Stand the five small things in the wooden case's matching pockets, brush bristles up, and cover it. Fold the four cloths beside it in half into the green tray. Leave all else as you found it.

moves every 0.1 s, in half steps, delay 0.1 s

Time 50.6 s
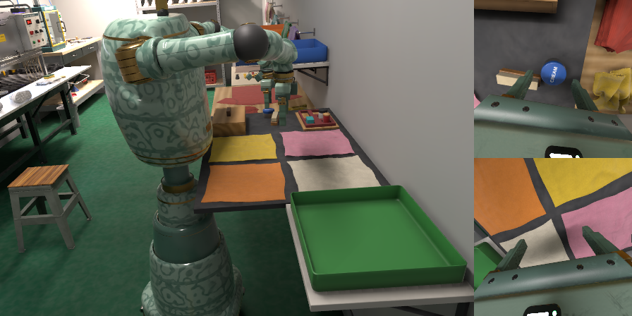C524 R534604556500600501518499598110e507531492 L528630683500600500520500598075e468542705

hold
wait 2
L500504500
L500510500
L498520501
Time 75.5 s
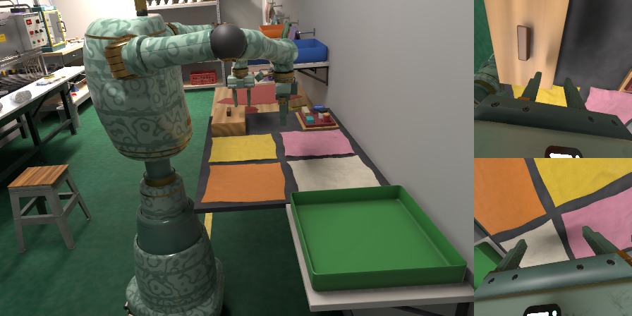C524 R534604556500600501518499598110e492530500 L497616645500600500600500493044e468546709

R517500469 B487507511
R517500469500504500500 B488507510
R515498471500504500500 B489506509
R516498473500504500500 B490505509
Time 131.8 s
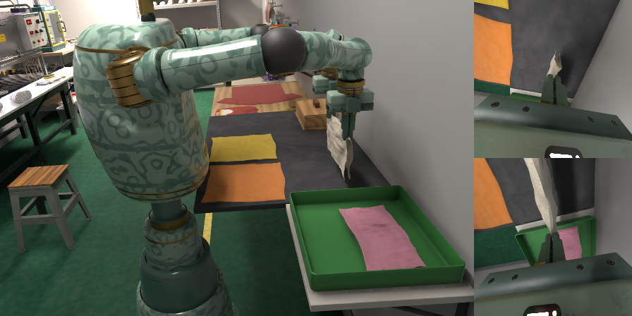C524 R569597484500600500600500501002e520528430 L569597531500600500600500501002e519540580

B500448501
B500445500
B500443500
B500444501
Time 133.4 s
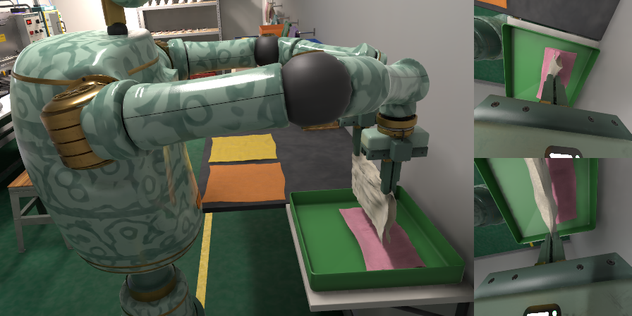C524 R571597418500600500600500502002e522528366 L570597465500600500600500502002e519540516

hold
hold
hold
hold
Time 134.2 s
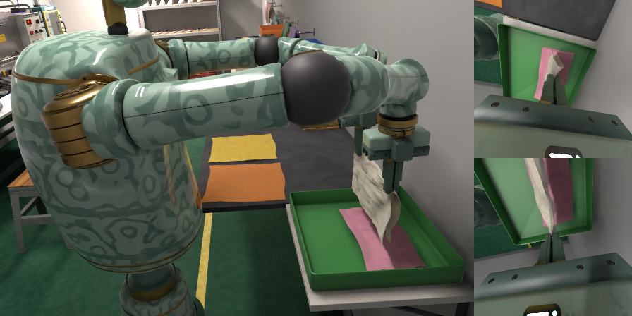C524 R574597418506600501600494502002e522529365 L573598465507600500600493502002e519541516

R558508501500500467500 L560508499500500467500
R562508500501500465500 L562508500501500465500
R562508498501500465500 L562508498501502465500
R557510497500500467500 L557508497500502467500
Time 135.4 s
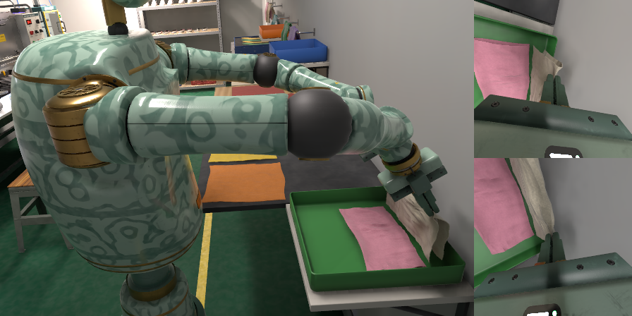C524 R594613417553585501585447502002e522541364 L593613464553585501585447502002e518555517

R475532498 L473532501
R473532499 L473532499
R469530500 L471530499e496506509
R467528499 L467528500e495508512
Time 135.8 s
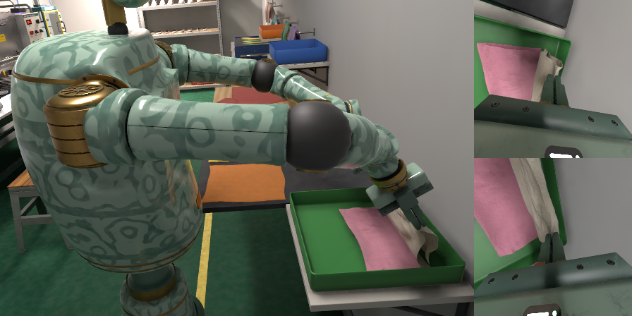C524 R588620417553585501585447502002e522544362 L588621464553585501585447502002e516558520

R467528499 L467528500
R467528500 L467528500
R469528500 L467528500
R468528498 L467528500
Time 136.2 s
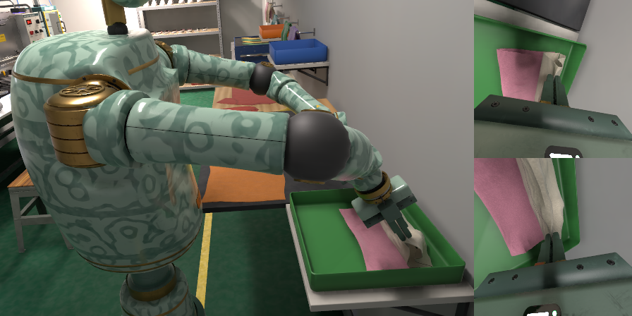C524 R581627417553585501585447502002e521547361 L580627464553585501585447502002e515561522

R467526499 L467526500
R467526500 L467526499
R467524500 L467526499
R467522499 L469522500
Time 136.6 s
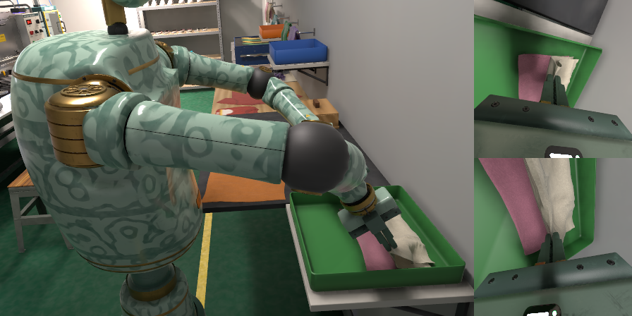C524 R574633417553585501585447502002e520550359 L573633464553585501585447501002e513565524

R467520500 L469520500
R471518499 L469518500
R477512500 L477512500
R485508500 L485508500
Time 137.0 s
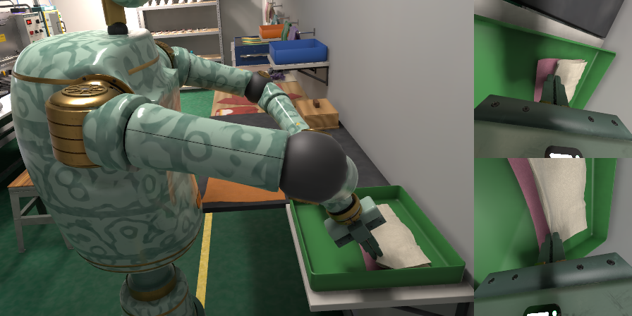C524 R568637417553585501585447502002e520552358 L567638464553585501585447502002e511568526

R493504498 L494504500
hold
hold
hold
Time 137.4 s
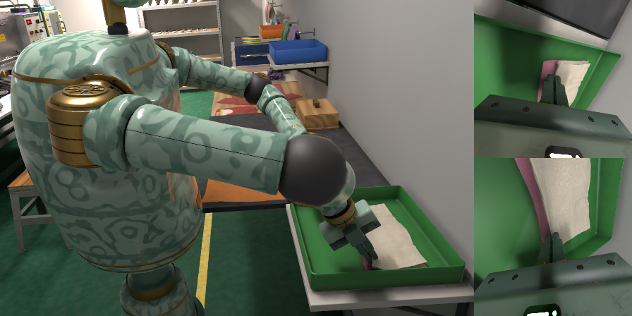C524 R566638417553585501585447502002e520552358 L565639464553585501585447501002e511568526

R498498501500500500516 L498496501500500500516
R498496501
R500496500 L500496500
hold
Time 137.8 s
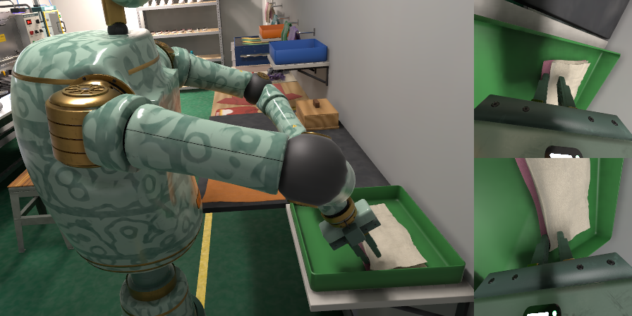C524 R566638417553585501585447502018e520552358 L565638464553585501585447501018e511568526

hold
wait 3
R496496501 L496496501
R494490500501500502500 L494490500501500502500
R489484499501500504500 L490484501499500504500
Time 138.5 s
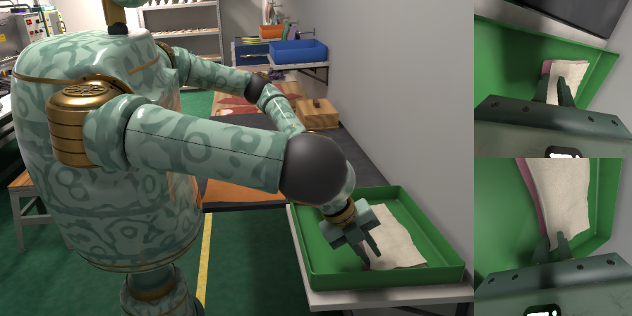C524 R566637417552585501585448502018e520551358 L565637464553585501585447501018e511567526

R483478498500500506503 L484480502500500506503
R473474499498500509500 L473476501501500510500
R463474500500500515509 L461474502500500515506e505474511
R448474499501500520500 L447474502499500521500
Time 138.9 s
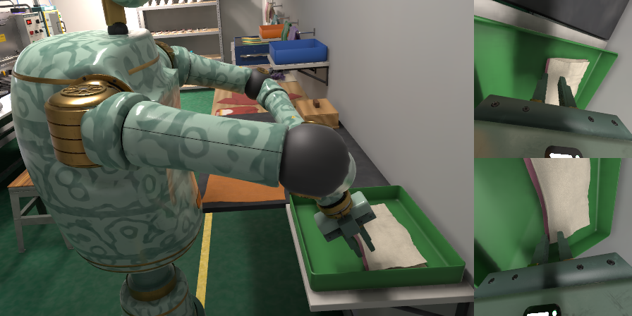C524 R560632417546589501589454502018e520546355 L559632464546589501589454502027e512563529

R435476499501500527516 L436476500501500527507
R430476500499500529500 L430476500501500529500
R428476501499500529507 L427474499499500529507
R425474499499502529500 L425474499500500531500
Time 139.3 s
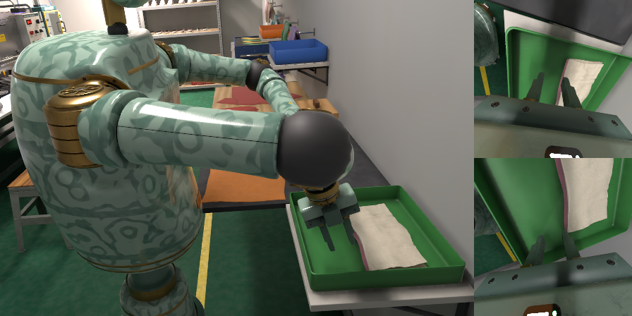C524 R545626416527596501596473502041e519541352 L544627464527596500596473502041e512558531

R425474499498502530506 L426474501502500531506
R430474500499500529500 L430476500501500529500
R436476500501500527503 L434478501501500527503
R450482499499500521500 L451482501499500521500
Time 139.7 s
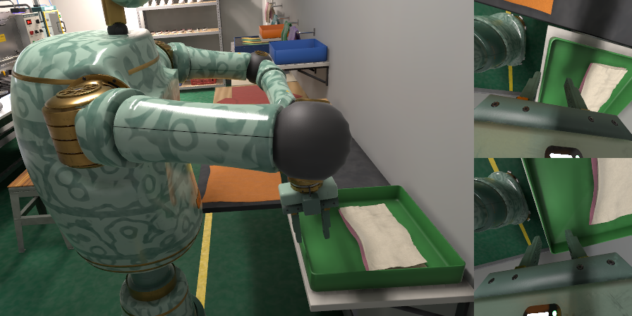C524 R530621416506600501600494502050e518538350 L529621464506600500600494501050e513553533

R469488500499500513500 L467488499500500515500
R484494500500500506500 L484494500
hold
hold
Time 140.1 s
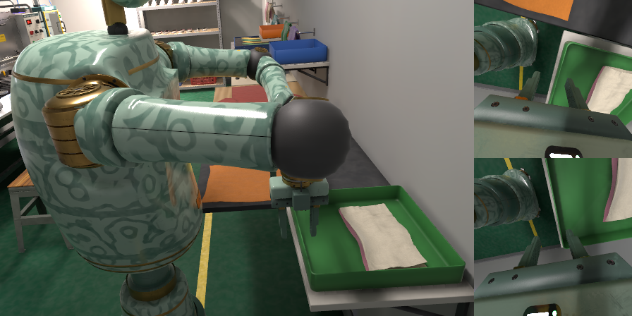C524 R525619416500600500600500502050e518538349 L525620464500600500600500501050e513551533

hold
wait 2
B499503500
B497509500
B495515500
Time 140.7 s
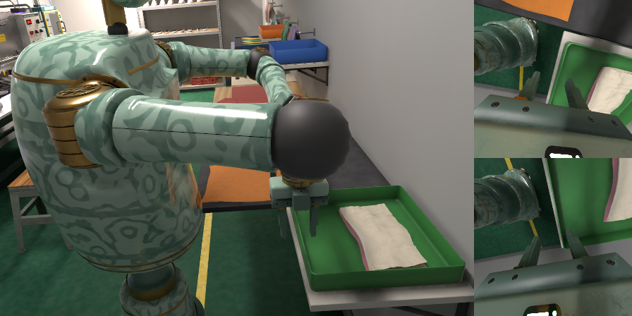C524 R525620417500600500600500502050e517538351 L524620465500600500600500501050e512551535

B494521500
B492526500
B491531500
B490536500
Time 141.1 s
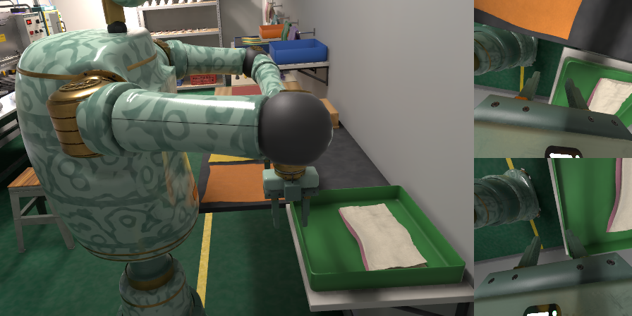C524 R521620429500600500600500502050e514538362 L521620476500600500600500501050e508551546

B488540499
B487543499
B486545500
B486547500
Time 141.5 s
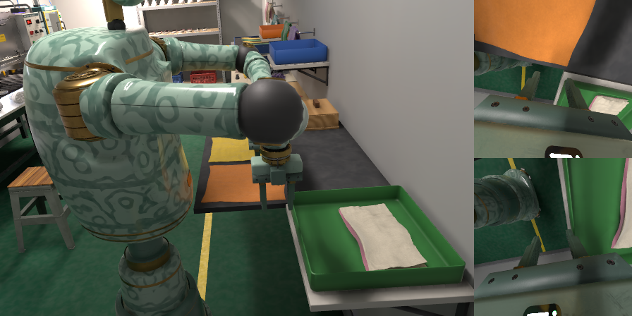C524 R515619448500600500600500502050e507538381 L514620495500600500600500501050e503551564

B486548500
B486548500
B485547500
B486545500
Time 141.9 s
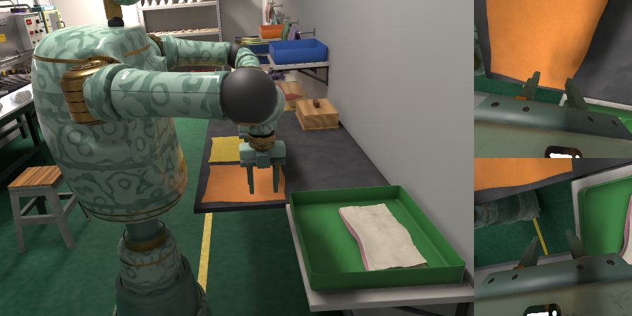C524 R508620469500600500600500502050e501538402 L508620517500600500600500501050e496551586

B487543499
B488540499
B489537500
B490532500
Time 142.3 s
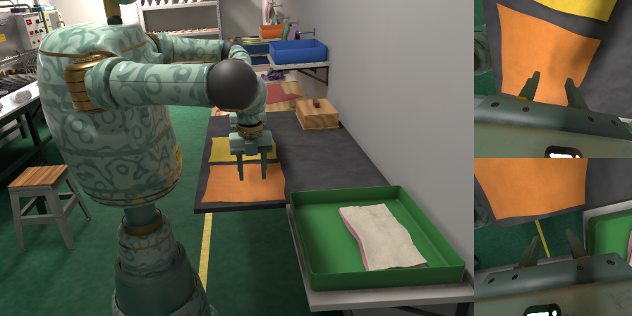C524 R503619487500600500600500501050e495538420 L502620534500600500600500501050e490551604

B492527500
B494522500
B495516500
B497509500
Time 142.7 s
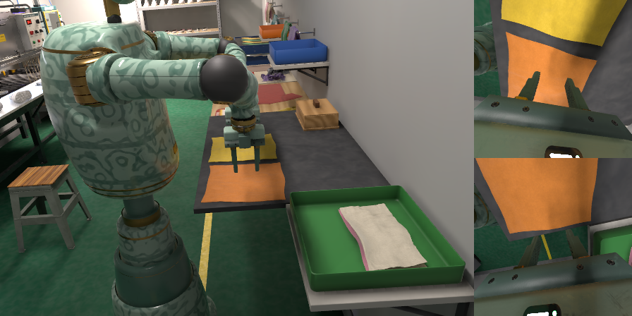C524 R499619497500600500600500501050e492538430 L499620545500600500600500501050e487551614

B499504500
hold
hold
hold
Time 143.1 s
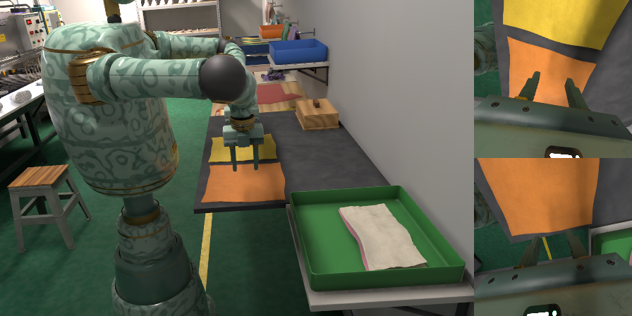C524 R499620498500600500600500501050e491538431 L498620545500600500600500501050e487551615

hold
hold
hold
R498512501 L500512500
R494526502500502500500 L498526501500502500500
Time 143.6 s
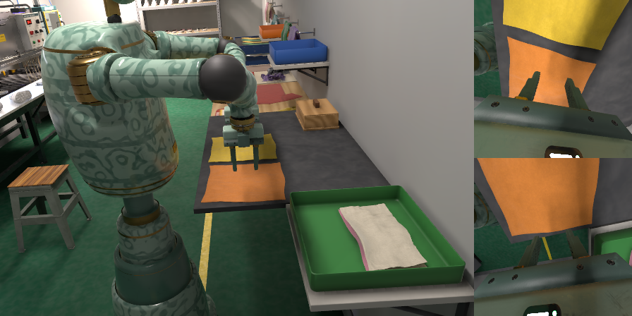C524 R499620498500600500600500501050e491538431 L499620545500600500600500501050e487552614

R492542502500504500500 L499542502500504500500
R490556503500504500500 L497556503500504500500
R490562503500504500500 L497562503500504500500
R490562503500504500500 L499562502500504500500
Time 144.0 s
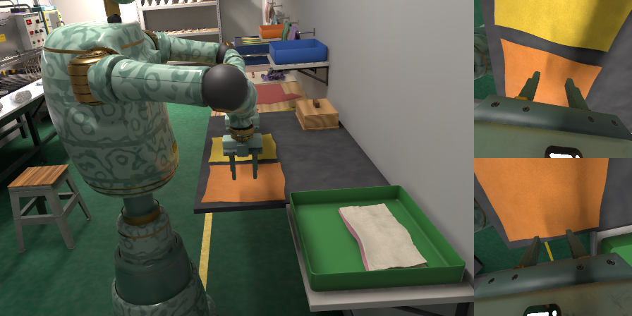C524 R497631498500600500600500499050e492546433 L498631546500600500600500499050e485560614

R492550502 L498552501
R494538502500502500500 L498538501499502498500
R496528501 L498526501
R498520501 L498518501
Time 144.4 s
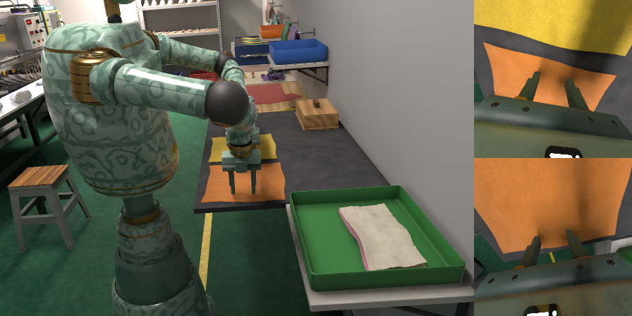C524 R496641499499600500600501497050e492553435 L498641546500600500600500496050e483566613

R500512500 L500512500
R500506500 L500508500
R500506500
hold
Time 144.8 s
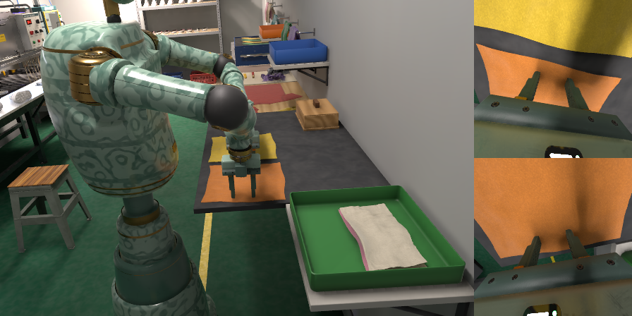C524 R496643499500600500600500496050e492554435 L498643546500600500600500496050e483567612

hold
R500506500500500500490 L500506500498500501490
R500506500500500500490 L500506500498500501490
R500506500501500502490 L500506500500500500490
hold
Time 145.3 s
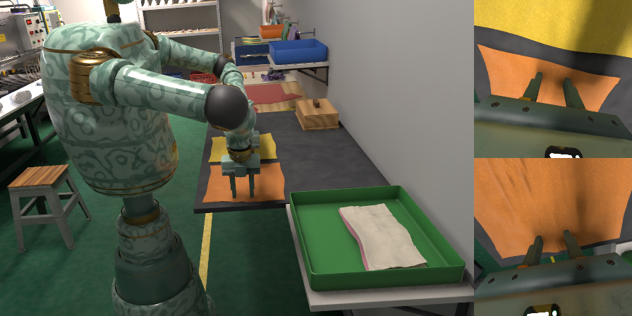C524 R496643499500600500600500496041e492554435 L498643546500600500600500496041e483567613

R500506500500500500494 L498506501500500500493
hold
hold
hold
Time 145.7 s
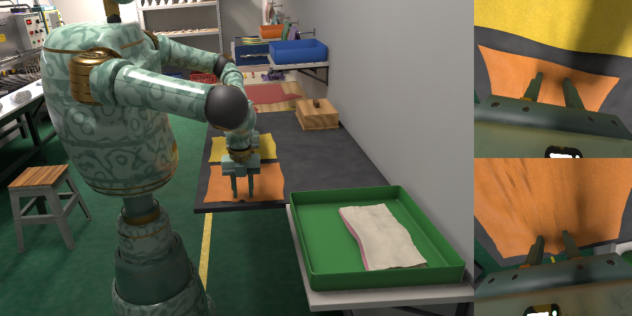C524 R496643499500600500600500496036e492554435 L498643546500600500600500496036e483567613

R499506498501500502490 L500506500500500500490
R499506498501500502490 L500506500500500500490
R499506498500500500500
hold
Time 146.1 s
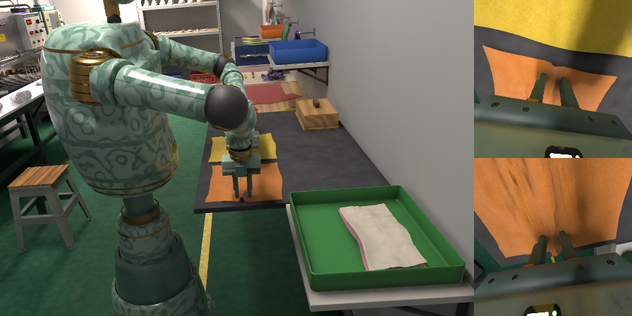C524 R496643499500600500600500496027e492554435 L498643546500600500600500496027e483567612

R499506498500500500494 L501506502500500500494
hold
hold
hold
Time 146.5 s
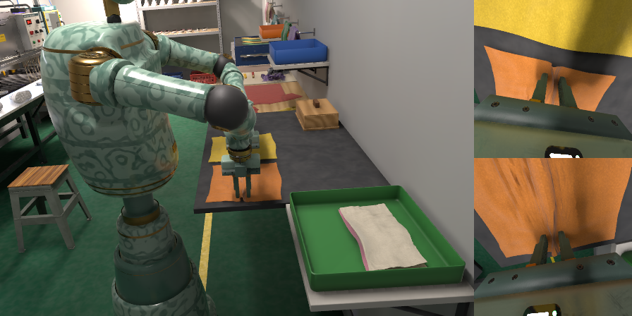C524 R496643499501600500600499496022e492554435 L498643546500600500600500496022e483567612

R501506498501500502490 L501506502500500500490
R499506498501500502490 L501506502500500500490
hold
hold
R499506498498500501494 L500506500500500500493
